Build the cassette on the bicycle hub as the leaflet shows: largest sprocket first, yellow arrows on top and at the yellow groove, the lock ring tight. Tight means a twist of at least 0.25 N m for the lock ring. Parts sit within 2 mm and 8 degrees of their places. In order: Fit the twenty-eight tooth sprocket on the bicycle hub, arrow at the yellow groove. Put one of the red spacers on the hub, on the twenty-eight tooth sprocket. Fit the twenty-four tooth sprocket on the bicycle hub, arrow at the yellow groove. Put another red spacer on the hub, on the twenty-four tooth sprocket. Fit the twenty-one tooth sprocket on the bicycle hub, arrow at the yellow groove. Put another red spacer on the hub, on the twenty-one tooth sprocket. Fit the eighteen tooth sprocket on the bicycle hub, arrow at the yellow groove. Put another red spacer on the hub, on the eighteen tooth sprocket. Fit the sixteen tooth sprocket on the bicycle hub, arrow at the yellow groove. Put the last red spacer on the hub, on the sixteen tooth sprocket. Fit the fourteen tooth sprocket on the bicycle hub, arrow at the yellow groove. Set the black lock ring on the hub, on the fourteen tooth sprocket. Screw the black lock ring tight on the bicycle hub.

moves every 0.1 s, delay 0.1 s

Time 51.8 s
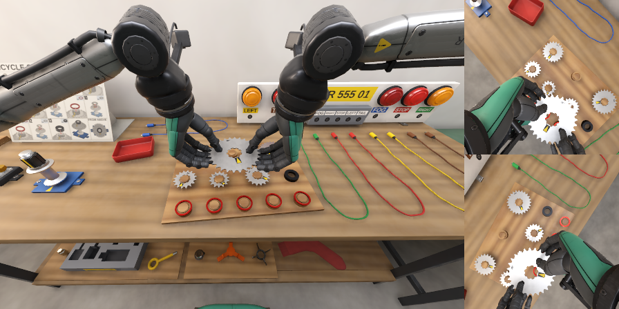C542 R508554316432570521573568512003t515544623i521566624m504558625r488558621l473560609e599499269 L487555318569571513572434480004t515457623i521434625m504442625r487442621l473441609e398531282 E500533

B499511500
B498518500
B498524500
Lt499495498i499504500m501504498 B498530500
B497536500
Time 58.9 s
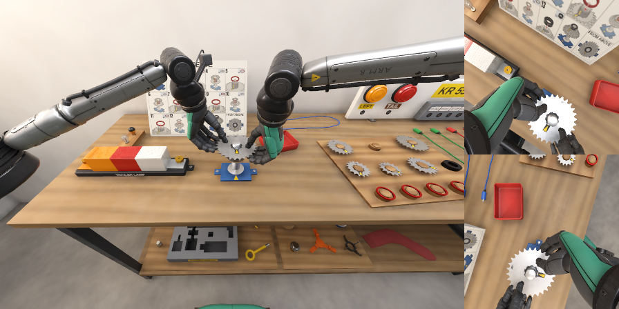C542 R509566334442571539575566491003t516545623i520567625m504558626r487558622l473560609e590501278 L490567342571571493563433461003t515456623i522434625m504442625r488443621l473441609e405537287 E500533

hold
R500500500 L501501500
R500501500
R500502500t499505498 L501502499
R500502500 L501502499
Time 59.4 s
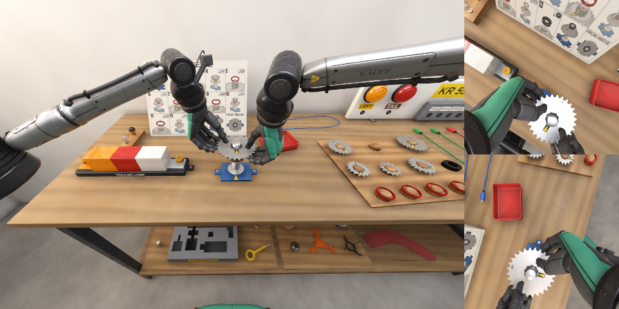C542 R509566334442571540574566490003t516545623i520567625m504558626r487558622l473560609e590501278 L490568343571570492562433460003t515456623i522434625m504442625r488443621l473441609e405537287 E500533

R500502500 L500502499
R499502499 L501502499
hold
hold
R500499500
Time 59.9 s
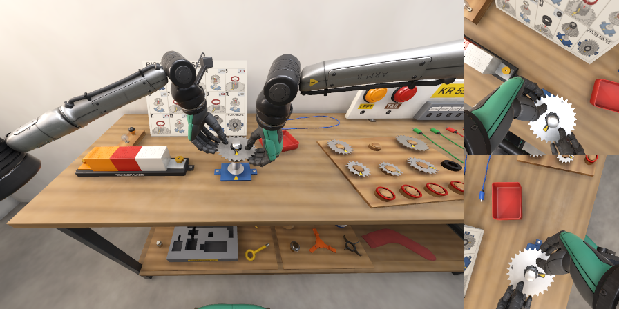C542 R509567334442571540574566490003t515545623i520567625m504558626r487558622l473560609e589502278 L490569342571570492562433460003t515456623i522434625m504442625r488443621l473441609e405538287 E500533

hold
hold
hold
R500502500 L501502499
R500504499 L501504499
R499507499 L501507499
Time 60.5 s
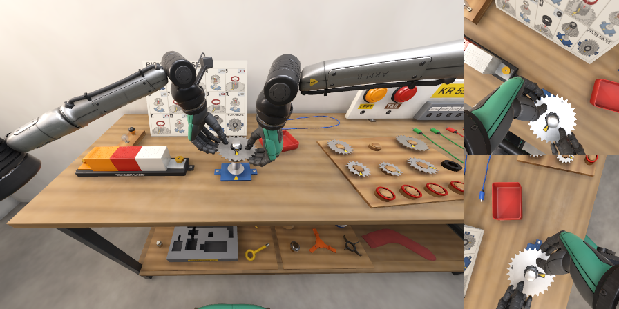C542 R509568334442571540574566490003t515545623i520567625m504558626r487558622l473560609e590502278 L490569342571570492562433460003t515456623i522434625m504442625r488443621l473441609e405538287 E500533

R500508499 L501508500
R500509500 L501509499
R500508500 L501508499
R500506499 L500507499
R500504499 L501505500
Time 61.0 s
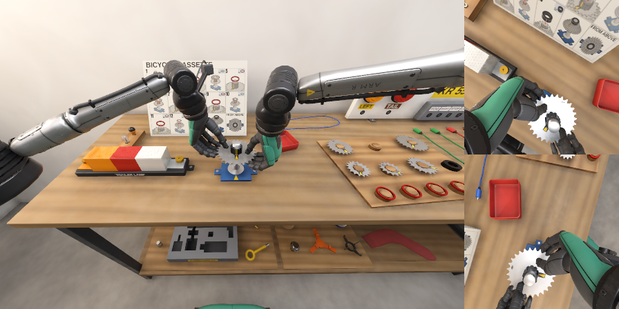C542 R509572334442571540574566490003t515545623i520567625m504558626r487558622l473560609e589503279 L490573342571570492562433460003t515456623i522434625m504442625r488443621l473441609e405540286 E500533

hold
hold
hold
Rt499504499i500496499m501496498 Lt500497499i499503499m500504498
R500500500t500501500i500499500m500499500 Lt500499500i500501500m500501500r500501500
Rt500499500i500501500m500501500r500501500l500501500 Lt500501500i500499500m500499500r500499500l500499500
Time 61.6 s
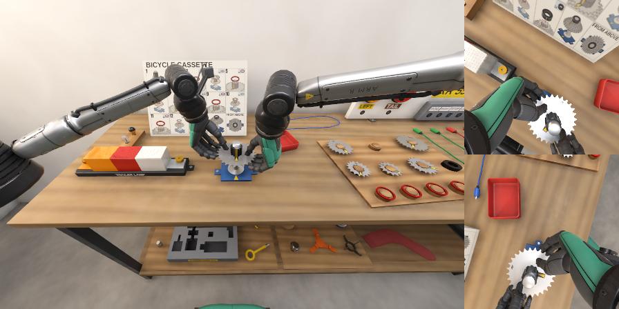C542 R509573334442571540574566490003t515545623i520567625m504558626r487558622l473560609e589504280 L490574343571570492562433460004t515456623i521434625m504442625r488443621l473441609e405540286 E500533

Rt500498500i500501500m500501500r500502500l500502500 Lt500502500m500499500r500498500l500498500
Rt500497500i500502500m500502500r500503500l500503500 Lt500503500i500498500m500498500r500497500l500497500
Rt500497500i500502500m500502500r500503500l500503500 Lt500503500i500498500m500498500r500497500l500497500
Rt500492500i500506500m500506499r500507500l500507500 Lt500508501i500494500m500494500r500494500l500493500
Rt500486501i500507500m500508499r500508500l500508500 Lt500513501i500494500m500494500r500493500l500492500
